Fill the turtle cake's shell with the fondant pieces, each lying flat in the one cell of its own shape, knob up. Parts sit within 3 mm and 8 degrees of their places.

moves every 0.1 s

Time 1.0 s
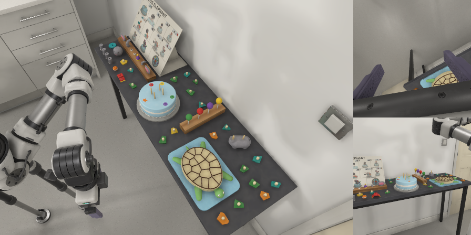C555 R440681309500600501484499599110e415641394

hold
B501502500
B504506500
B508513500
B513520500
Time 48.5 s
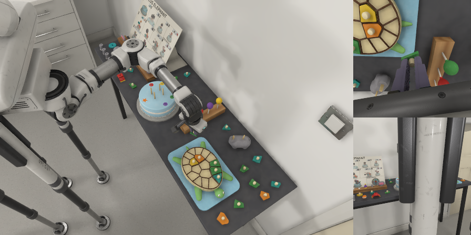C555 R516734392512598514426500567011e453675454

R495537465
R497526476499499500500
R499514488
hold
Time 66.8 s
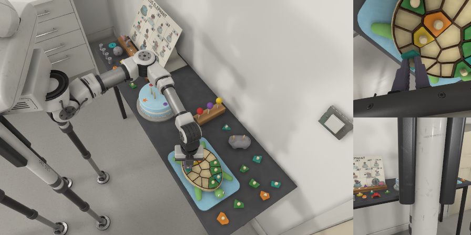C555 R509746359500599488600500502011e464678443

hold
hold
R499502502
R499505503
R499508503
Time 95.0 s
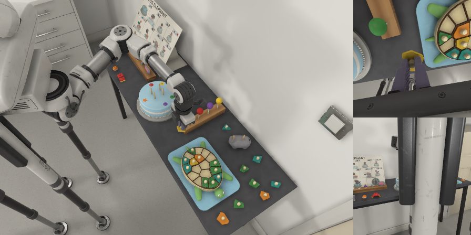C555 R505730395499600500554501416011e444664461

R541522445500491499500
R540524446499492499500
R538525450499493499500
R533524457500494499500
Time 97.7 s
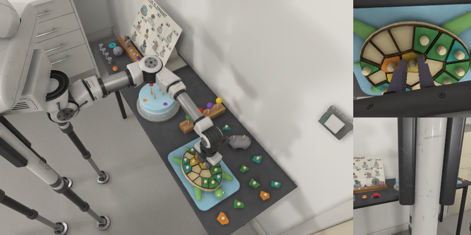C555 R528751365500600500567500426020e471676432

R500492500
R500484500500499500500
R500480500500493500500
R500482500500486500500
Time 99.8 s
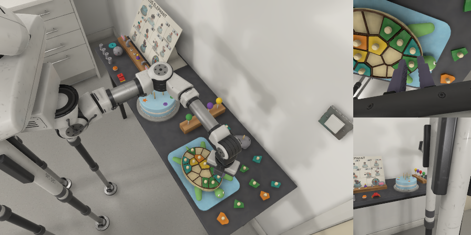C555 R541739347500600500589500453020e482670416

B522457500
B523455500
B523454500
B523454500
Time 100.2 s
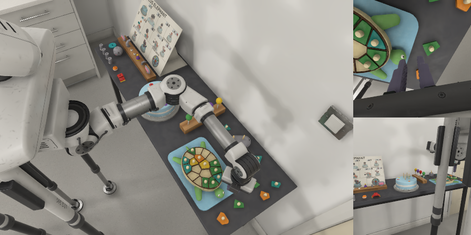C555 R553739330500600500589500453020e494670400

B522455501
B521457501
B520459501
B519462500
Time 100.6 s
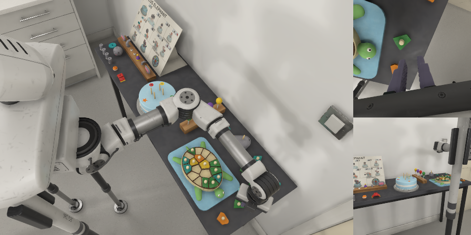C555 R564740315500600500589500454020e505670384

B518466500
B515470500
B513475500
B510480500
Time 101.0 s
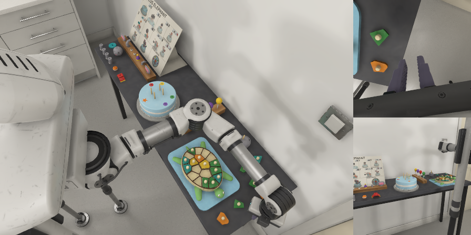C555 R572740304500600500589500454020e513670373

B507486500
B504492500
hold
hold
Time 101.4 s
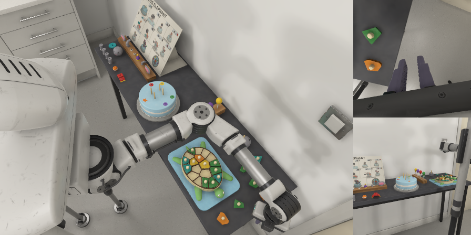C555 R574740302500600500589500454020e516670369

hold
hold
hold
R500501505500500500509
R500502511
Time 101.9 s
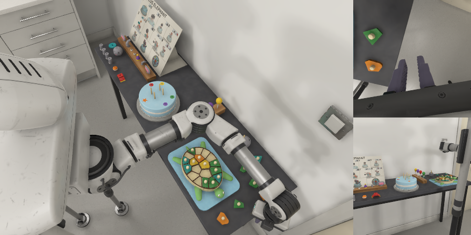C555 R574740303500600500589500454020e516670370

R499504522
R499505531
R499507540
R499508546
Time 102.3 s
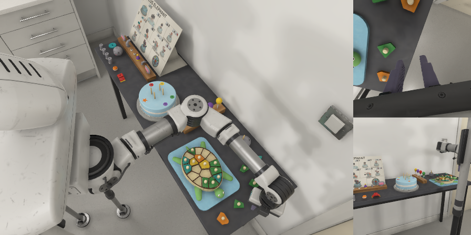C555 R574742316500600500589500454029e511671377

R499510552
R499510555
R499511556
R499511555
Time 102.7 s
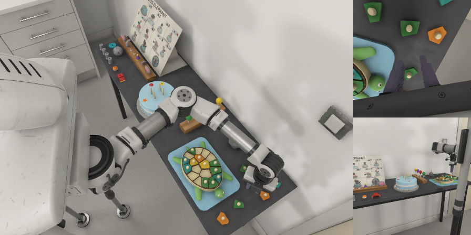C555 R573746338500600500589500454029e502672388

R499511553
R499510549
R499510543
R499509535
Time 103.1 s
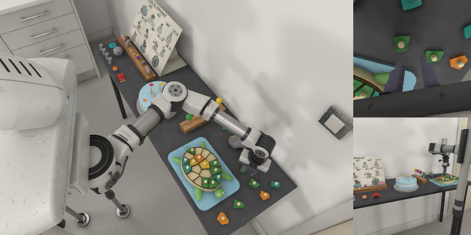C555 R572750357500600500589500454029e494674395

R499509524
R499507515
R499504506
R500501502
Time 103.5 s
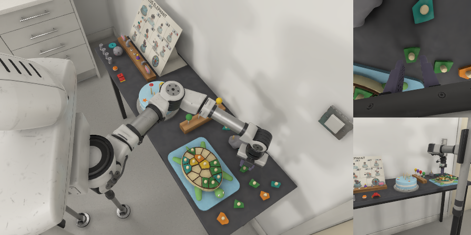C555 R572753362500600500589500454029e491675397

hold
hold
R500509501
R500517503500500500492
R500518502
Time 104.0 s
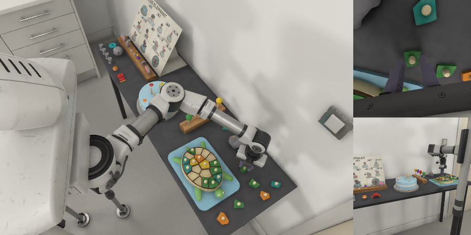C555 R572757363500600500589500454029e491677397

R500511501
R500505499
R500502500
hold
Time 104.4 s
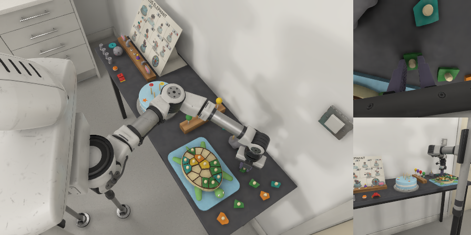C555 R572759363500600500589500454021e492679397

R500500500500499500479
hold
hold
R500500500
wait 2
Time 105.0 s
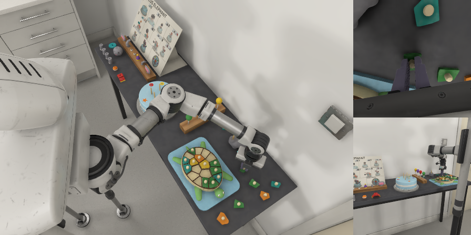C555 R572759363500600500589500454011e492679397

R500495500
R498488501
R490479506500496500500
R479473512500492500500e478487515
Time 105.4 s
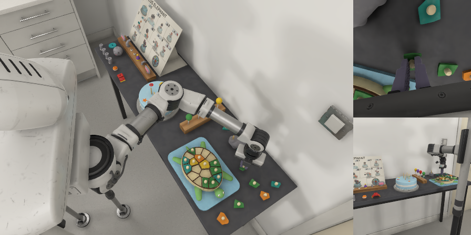C555 R570753364500600500590500457011e490676398

R468469518500488500500
R459470520499485500500
R451474521500483501500
R444481521500481501500
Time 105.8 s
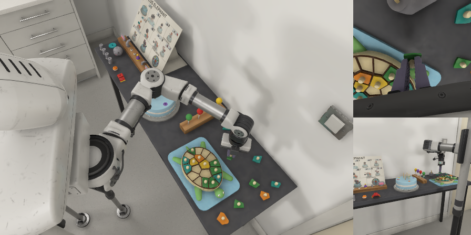C555 R552742372500600501597500477011e474669407

R441490520500481501500
R441497519499482501500
R446503516499484501500
R453507514500486501500
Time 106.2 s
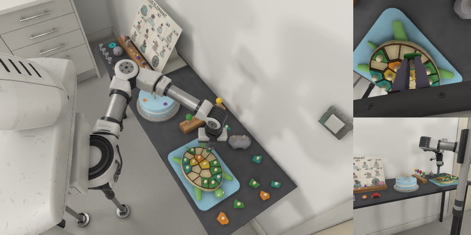C555 R530741379500600500600500501011e451664413

R466510509500489501500
R478510505500493500500
R490507502
R497503501500499500500
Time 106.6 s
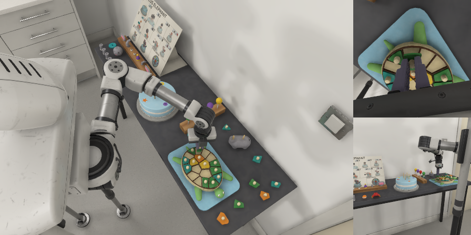C555 R522744381501600500600499510011e440665414

hold
R500500500
hold
R499502500
R498507501
R498512501
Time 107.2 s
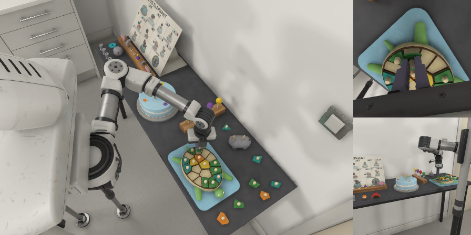C555 R521745381500600500599500510011e440665414

R499514501
R500513501
R500509500
R500505500500500500510
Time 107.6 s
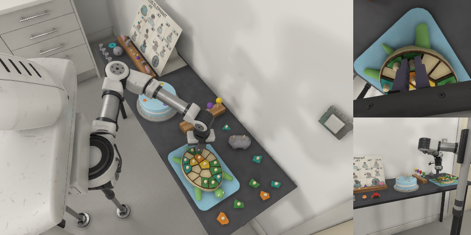C555 R521750382500600500599500510011e441668415

R500502500500500500509
hold
hold
hold
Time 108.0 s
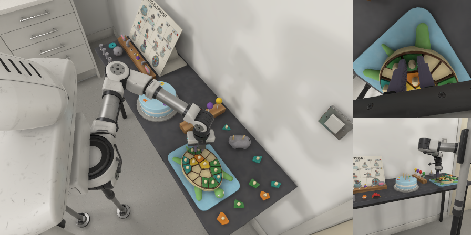C555 R521751382500600500599500510020e441668415

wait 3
R500492500e498499500
R501484499
R507480490
R514482479500500500509
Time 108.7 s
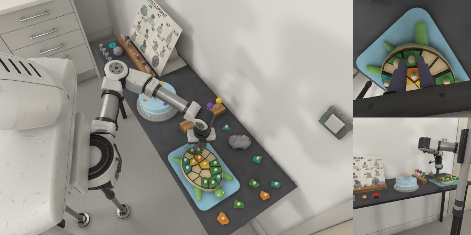C555 R522746381500600500599500510020e441666414

R523486466500501500500
R530489457
R535494449500502501500
R538498444
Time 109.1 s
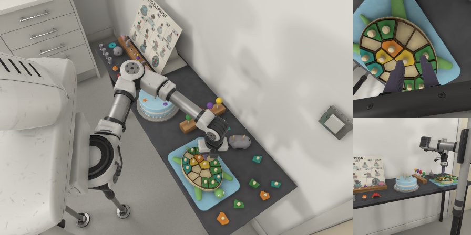C555 R533741364500600500600500509029e459664412

R540502442500502500500
R540506442e564512473
R538510444500502499500e559514470
R535514447
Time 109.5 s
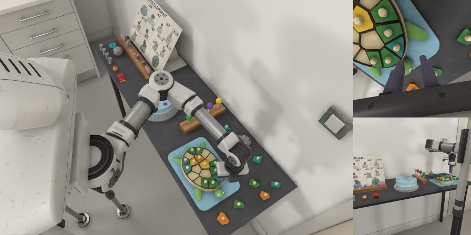C555 R549743341500600500600500506029e485668401

R530518454
R524521462500501500500
R516520474
R510515484
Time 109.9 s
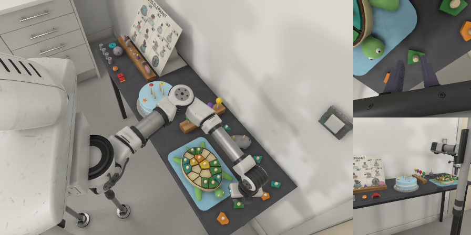C555 R560751325499600501600501505029e501673390

R504508494
R501503498
hold
R500500500
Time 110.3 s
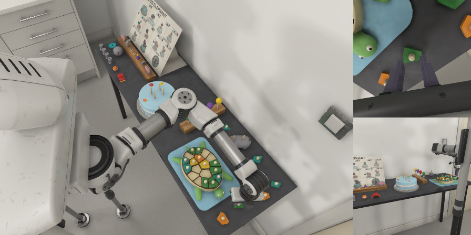C555 R561753323500600501600500505029e502675388

hold
R500504501
R499512501
R499517501500500500492
R499514501
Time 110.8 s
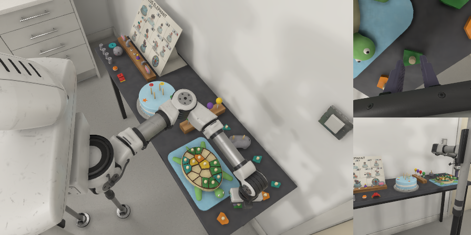C555 R560757324500600500600500505029e502677388

R500508500
R500503500
hold
hold
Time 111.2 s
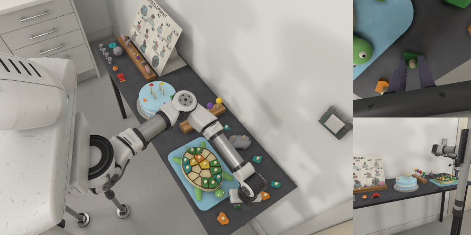C555 R560759324500600500600500505021e502678388

R500500500500500500479
hold
hold
hold
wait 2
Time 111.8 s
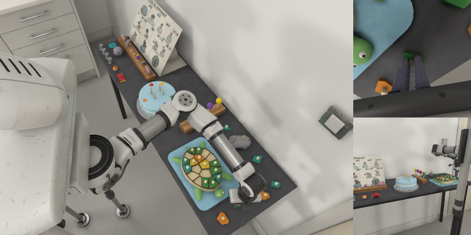C555 R560759324500600500600500505011e502678388

R500495500
R500489501500502500500
R498483505500509500500
R495480510499518500500
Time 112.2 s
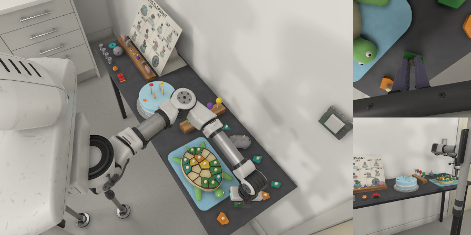C555 R560754325500600500600500497011e501675389

R492479515499527500500
R490478519500534500500
R488478524500540500500
R485480529500543500500
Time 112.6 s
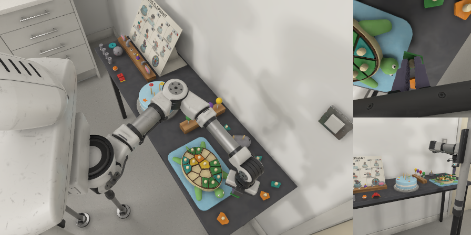C555 R556745333500600500587500450011e495670395

R483483533500545499500
R481487536500546499500
R480491539500546500500
R480494540500546500500e462499520
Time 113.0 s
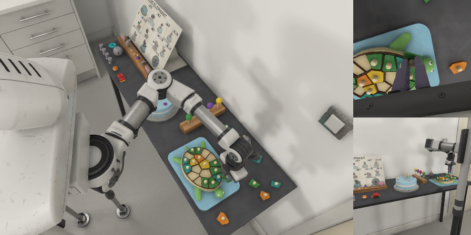C555 R548740348500600500540500408011e481666404

R480498540500546500500e461502519
R480501540501546500500e463503516
R481505537501544500500
R482508534500542500500
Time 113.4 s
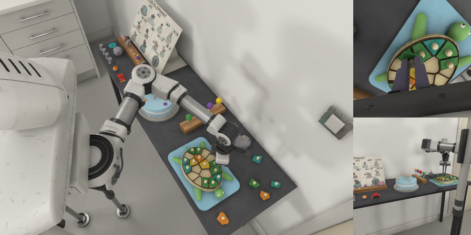C555 R540741364500600500479500402011e466667410

R485511528500537500500
R488512523500532500500
R492512515500523500500
R496509510500515500500
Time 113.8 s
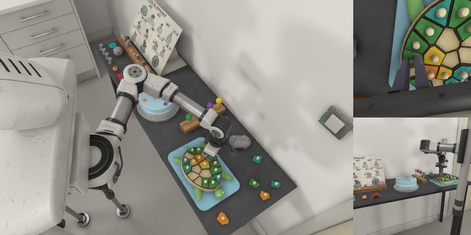C555 R535746372500600500442499418011e457670413

R498505504500507500500
hold
R500500500
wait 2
R500505500
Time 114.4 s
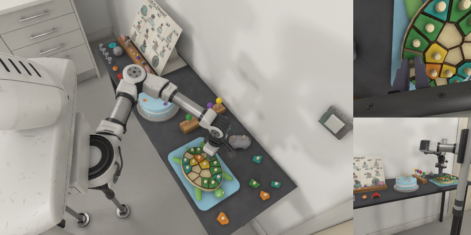C555 R535747373500600500439500421011e456670413

R500510500
R500511500
R500508500500500500510
R499504500500500500509
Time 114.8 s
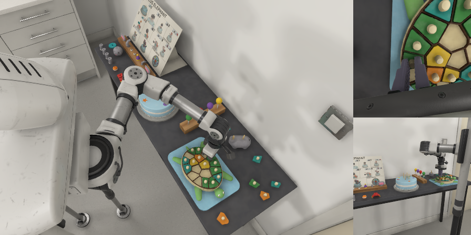C555 R535751373500600500439500421011e457672413

hold
R500501500
hold
hold
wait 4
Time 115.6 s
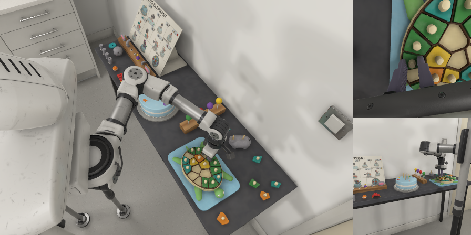C555 R535751373500600500439499421020e457672413

R500492500
R500485498
R502480489500497500500
R503482477500493500509
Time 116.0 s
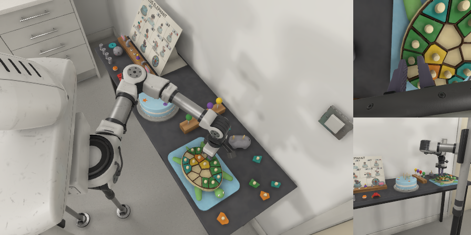C555 R535746371500600500440500420020e457670413

R506486463500488500500
R507491453500485500500
R508495444500483500500
R509499439500482500500e546503482
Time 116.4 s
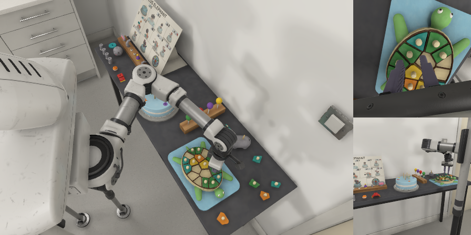C555 R538742353500600500457500410029e469667409

R509503436500481501500e550506478
R509507436500480501500e550509475
R508511439500480500500
R506515443500482500500
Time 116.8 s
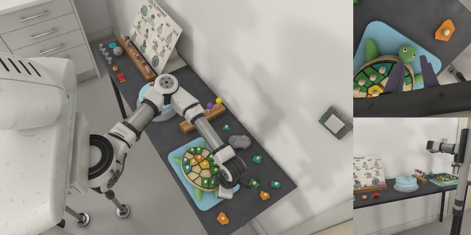C555 R542744328500600500483500401029e489670399

R505518452500484500500
R504519460499486500500
R502516473499490499500
R500512483500494500500
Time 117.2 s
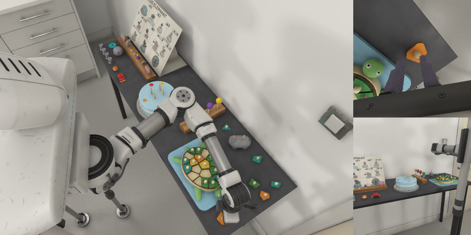C555 R543751311500600500502500400029e501675389

R500507493500497500500
hold
hold
hold
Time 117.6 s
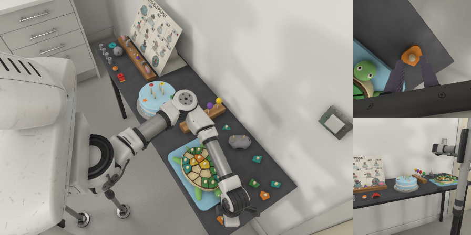C555 R543753310500600500505500400029e503676388

R500508500
R500515501500500500492
R499516501
R499511500
